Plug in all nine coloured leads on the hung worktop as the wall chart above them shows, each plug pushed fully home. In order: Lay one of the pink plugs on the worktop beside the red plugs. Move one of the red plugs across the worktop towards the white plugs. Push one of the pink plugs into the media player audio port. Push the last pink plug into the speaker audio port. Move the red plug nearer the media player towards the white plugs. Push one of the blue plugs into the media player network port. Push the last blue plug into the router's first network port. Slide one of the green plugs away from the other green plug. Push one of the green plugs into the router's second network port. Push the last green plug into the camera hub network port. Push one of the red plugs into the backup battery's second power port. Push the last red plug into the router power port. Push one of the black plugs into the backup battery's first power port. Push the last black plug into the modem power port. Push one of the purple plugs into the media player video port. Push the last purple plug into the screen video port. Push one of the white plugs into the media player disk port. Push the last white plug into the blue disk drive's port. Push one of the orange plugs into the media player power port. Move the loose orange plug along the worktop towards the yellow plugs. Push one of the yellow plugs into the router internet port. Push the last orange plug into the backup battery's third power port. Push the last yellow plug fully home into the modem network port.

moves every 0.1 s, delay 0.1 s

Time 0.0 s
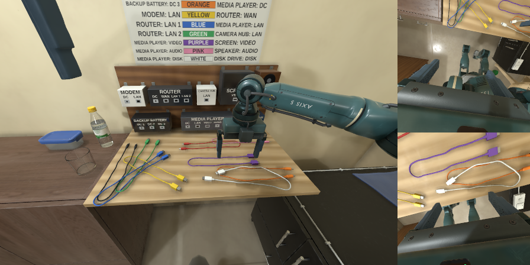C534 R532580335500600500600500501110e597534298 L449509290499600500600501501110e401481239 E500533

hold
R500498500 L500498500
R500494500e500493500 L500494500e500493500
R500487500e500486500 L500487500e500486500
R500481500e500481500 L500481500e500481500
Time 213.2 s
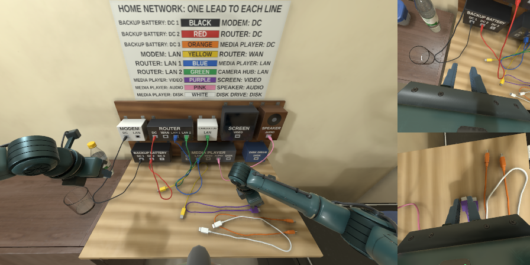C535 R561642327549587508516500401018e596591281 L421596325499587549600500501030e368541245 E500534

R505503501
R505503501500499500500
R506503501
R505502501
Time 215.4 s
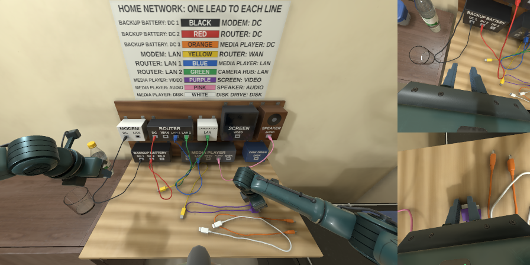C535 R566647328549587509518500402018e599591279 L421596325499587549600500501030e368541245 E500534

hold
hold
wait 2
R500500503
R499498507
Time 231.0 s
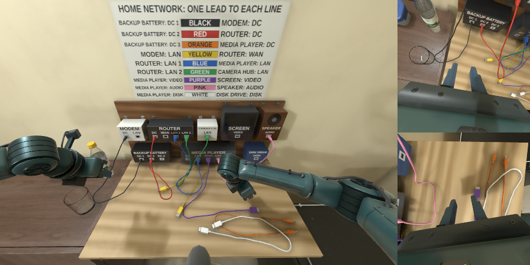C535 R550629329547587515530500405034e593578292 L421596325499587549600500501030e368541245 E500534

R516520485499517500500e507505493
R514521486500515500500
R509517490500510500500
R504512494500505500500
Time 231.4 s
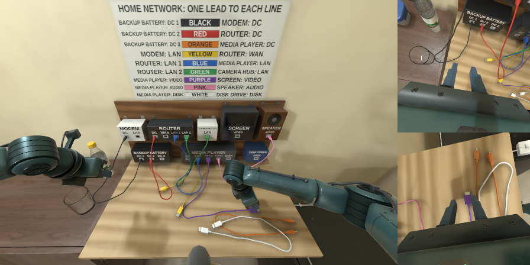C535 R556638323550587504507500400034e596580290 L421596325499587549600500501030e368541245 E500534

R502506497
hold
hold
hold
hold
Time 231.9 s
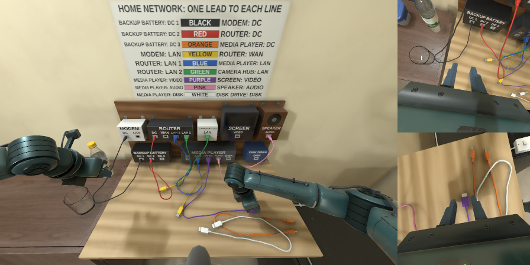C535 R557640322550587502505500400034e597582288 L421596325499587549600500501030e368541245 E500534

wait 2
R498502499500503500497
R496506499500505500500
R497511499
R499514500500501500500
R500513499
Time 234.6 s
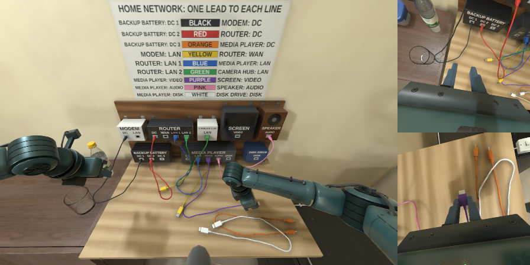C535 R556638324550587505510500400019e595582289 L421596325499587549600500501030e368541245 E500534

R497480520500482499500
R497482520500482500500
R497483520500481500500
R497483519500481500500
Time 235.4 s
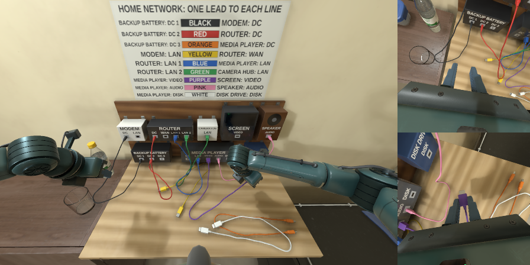C535 R553622341541586530560500420019e598570293 L421596325499587549600500501030e368541245 E500534

R496483519500481500500
R496483519500481500500
R496483519500482500500
R496483519500482500500
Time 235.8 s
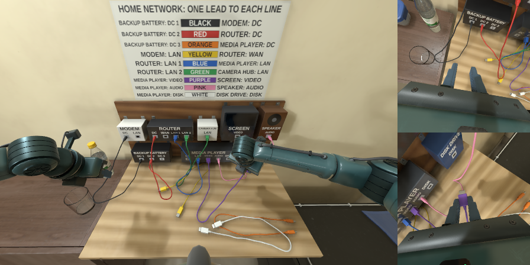C535 R551615349531586541580500440019e601564294 L421596325499587549600500501030e368541245 E500534

R495483519501481500500
R495484518501481500500
R496484518500482500500
R496483518500482500500e505488499
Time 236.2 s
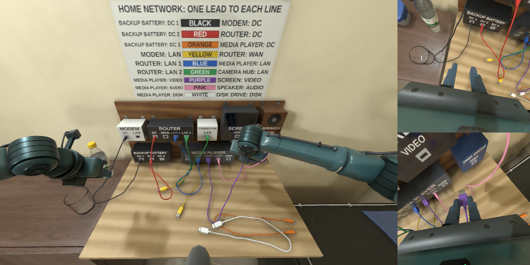C535 R549608357519586548593500464019e604559293 L421596325499587549600500501030e368541245 E500534

R495483519501481500500e505487499
R495484520501482500500
R496486523500484500500
R497489525500487500500
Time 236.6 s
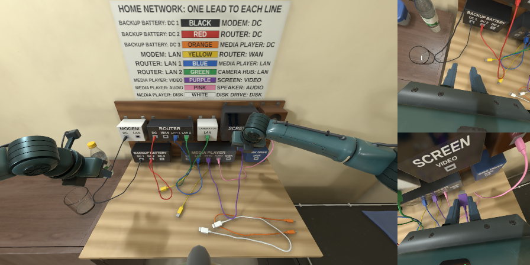C535 R547601365506586551599500490019e605555293 L421596325499587549600500501030e368541245 E500534

R498494522500491500500
R499497516500495500500
hold
R500499502
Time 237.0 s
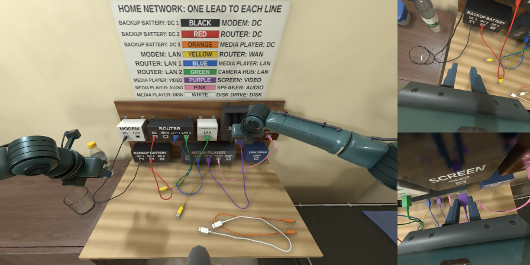C535 R546599373500586551600500501019e603553295 L421596325499587549600500501030e368541245 E500534

hold
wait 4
R500501501
R501501503499500500500
R501501504498500500500
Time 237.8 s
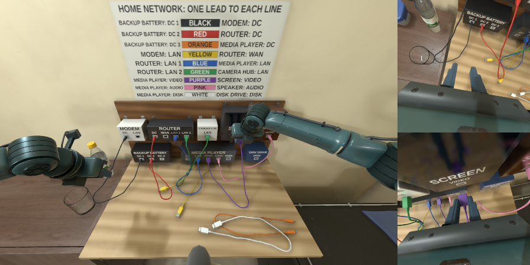C535 R546599373500586552600500501019e602553295 L421596325499587549600500501030e368541245 E500534

R501500505497500500500
R501501505497500500500
R500501505
R500500505499500500500
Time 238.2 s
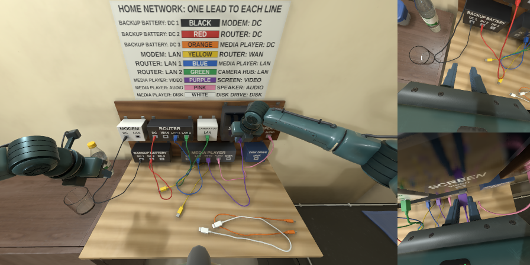C535 R547599376500588548600500501019e601553297 L421596325499587549600500501030e368541245 E500534

R500500506
R500500506
R500500506
R501501506
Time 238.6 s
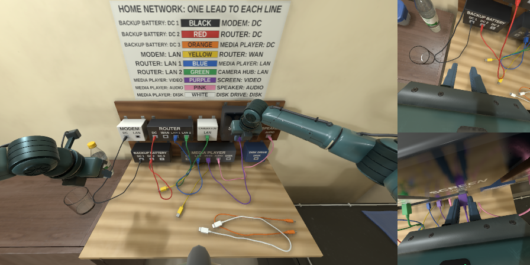C535 R546599378500588547600500501019e599553298 L421596325499587549600500501030e368541245 E500534

R501501507
R501501508
R501501510
R501501511501500500500
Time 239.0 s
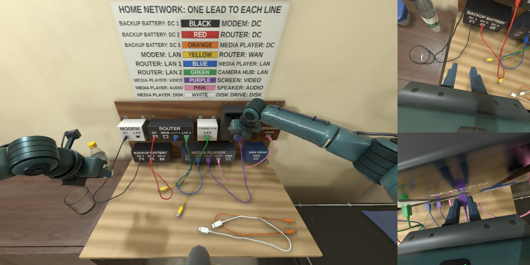C535 R546599379500589546600500501019e598553299 L421596325499587549600500501030e368541246 E500534

R501501511
R501501511
R501501513
R500502503500500500500
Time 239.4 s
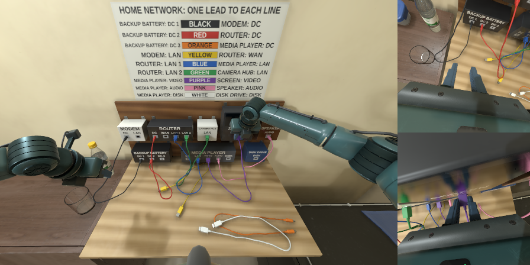C535 R546599381500589545600500502019e596553300 L421596325499587550600500501030e368541246 E500534

R500502503502500500500
hold
hold
hold
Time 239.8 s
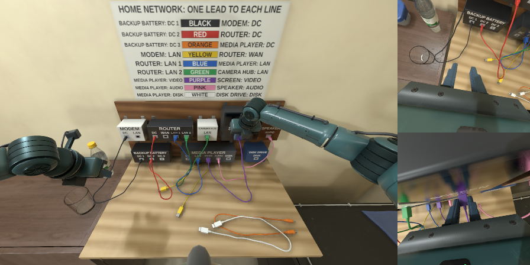C535 R546599380500589546600500501019e597553299 L421596325499587549600500501030e368541246 E500534

hold
R500501501500500500500
hold
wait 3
R500500500
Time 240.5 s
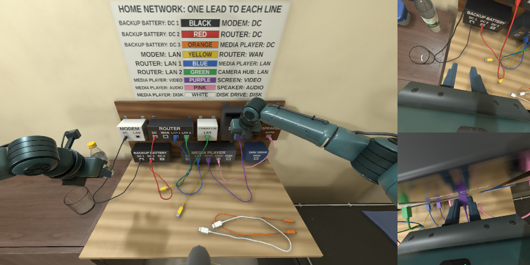C535 R546599380500589546600499501019e597553299 L421596325499587549600500501030e368541246 E500534

hold
hold
hold
R500500500500500500512
hold
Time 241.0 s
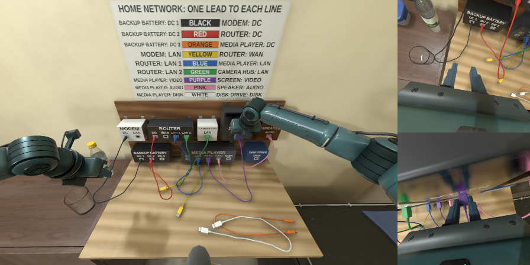C535 R547599380500589546600499502019e597553299 L421596325499587549600500501030e368541245 E500534

hold
hold
R500499499
R500495496501500500500
R500491488
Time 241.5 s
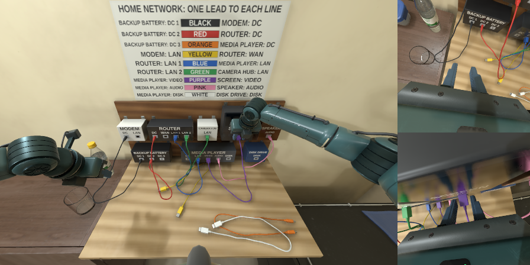C535 R546599380500589546600499502031e597553299 L421596325499587549600500501030e368541245 E500534

R500489474500499500500
R498493464499495500500
R494501464497489500500
R491510469495484500497
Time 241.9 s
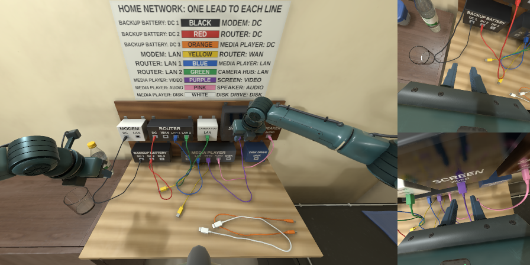C535 R546595370498588547600500505031e603552295 L421596325499587549600500501030e368541245 E500534

R490514475494481499500
R490515478494481499500
R490515479494481499500e505500496
R490515480495481498500e503502497
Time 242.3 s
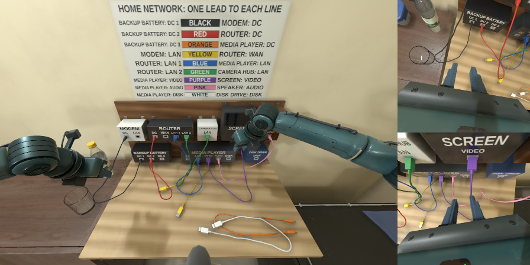C535 R542600359489592538596500530028e608554291 L421596325499587549600500501030e368541245 E500534

R491514481495481497500e502502498
R491514481495481498500
R491514481496481498500
R491514480497481498500
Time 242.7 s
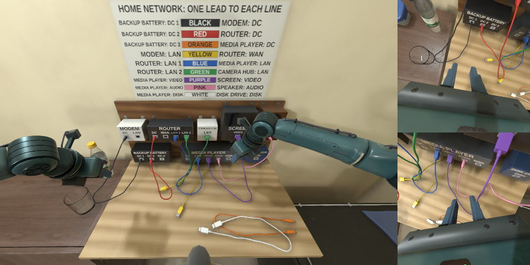C535 R538606350482595527584500555028e609555290 L421596324499587549600500501030e368541245 E500534

R491514480498480498500
R491515480499480499500
R490515481500480500500
R490514481500481501500
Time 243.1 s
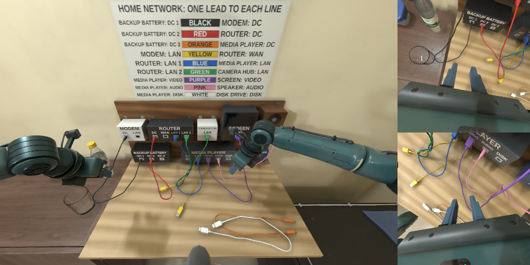C535 R535612342478596519564500577028e609557289 L421596325499587549600500501030e368541245 E500534

R490514481501481502500
R490514481501481503500
R490514481501481504500
R491513482502481504500
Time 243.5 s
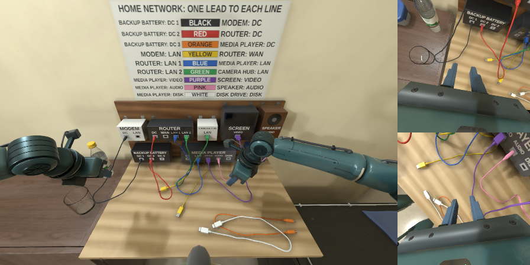C535 R531618335472595513543500590028e610561287 L421596325499587549600500501030e368541245 E500534

R491514481502481504500
R490514481501481505500
R490514481500481505500e501505497
R491515480500481505500
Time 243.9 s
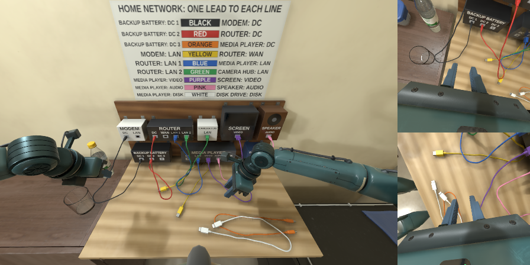C535 R526624325462593505513500599028e612564285 L421596325499587549600500501030e368541245 E500534

R491518480500481506500
R491521479499482506500
R491523480499483505500
R492523481499484504500
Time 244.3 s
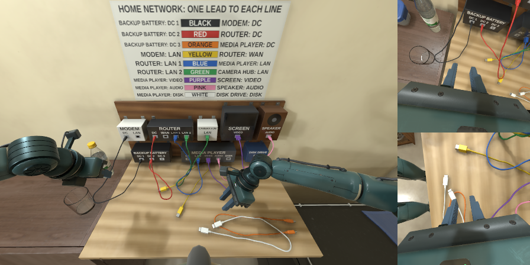C535 R523632317455589493485500599028e611568284 L421596325499587549600500501030e368541245 E500534

R495518487499489503500
R497512492500494502500
hold
hold
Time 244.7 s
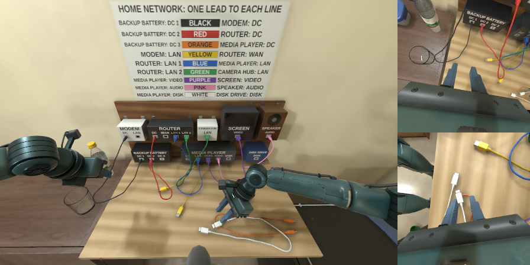C535 R520639311453587484469500595028e609573283 L421596325499587549600500501030e368541245 E500534

hold
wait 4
R500501499
R499503498500499498500
R499505497501499496500
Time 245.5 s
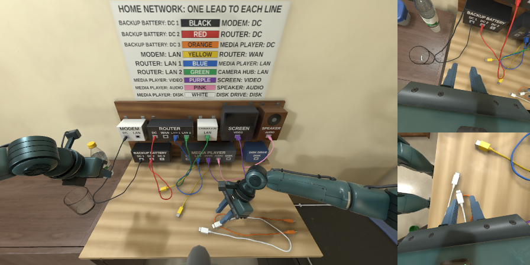C535 R520640311453587485469500595028e609573283 L421596325499587549600500501030e368541245 E500534

R498504497502499495500
R498504497502499495500
R498504497502499495500
R499505497502499494500
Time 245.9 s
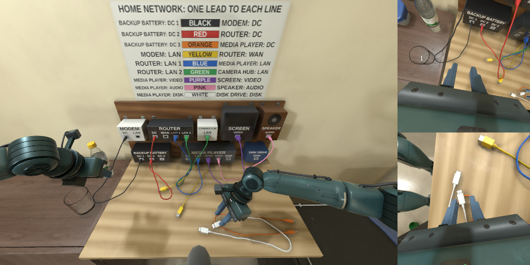C535 R519642309459590486467500594028e607573285 L421596325499587549600500501030e368541245 E500534

R499505497502499495500
R498504497501499495500
R498504497501499495500
R499505498502499496500
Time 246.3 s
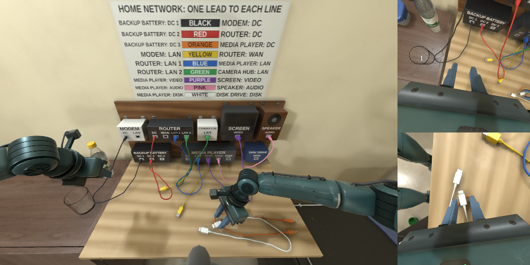C535 R519644308466593487466500594028e605573287 L421596325499587549600500501030e368541245 E500534

R499505498501499497500
R499505499
R500506500
R501507500e499499501
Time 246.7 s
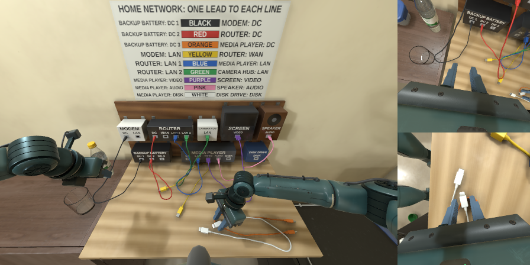C535 R518646307470595488464500593028e603574288 L421596325499587549600500501030e368541245 E500534

R500506499
R500505500
R500506500500500500497
R500500500500500500509
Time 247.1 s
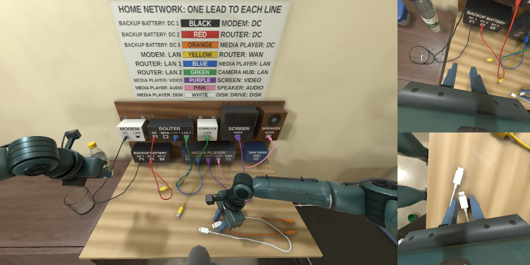C535 R518648307470595488464500593028e602574289 L421597325499587549600500501030e368541246 E500534

hold
hold
hold
hold
